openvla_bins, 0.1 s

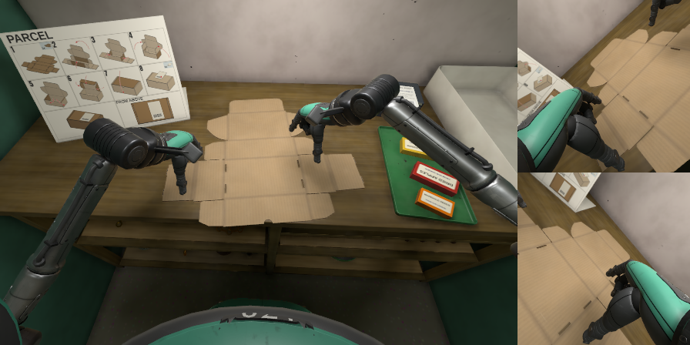R 115 -77 585, -9 62 78, -45 -73 52, 72, tips 15 -12 123, 15 106 124, 6 44 75, -10 40 66, -21 39 60. L -159 -9 543, 5 58 81, -18 80 -57, 72, tips 15 12 123, 15 -106 124, 6 -44 75, -10 -40 66, -21 -39 60. Base. Head 3 50. Camera 541, 0 -58 -82

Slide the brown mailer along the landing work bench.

139 137 135 127 122 122 191 128 128 128 128 128 128 128 128 128 128 128 128 128 128 128 150 135 133 128 130 130 191 128 128 128 128 128 128 128 128 128 128 128 128 128 128 128 128 128 128 128 128
